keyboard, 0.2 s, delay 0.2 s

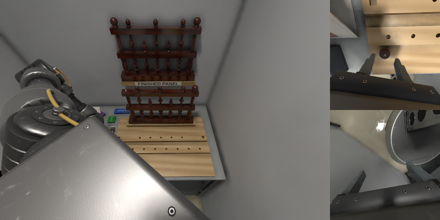R 206 987 -297, -1 100 2, -77 -2 64, 110. L -282 751 299, 0 100 0, 97 0 -24, 51. Base. Head 39 50. Camera 1609, 0 77 64, 100 0 0

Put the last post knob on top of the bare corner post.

L> f14 w1
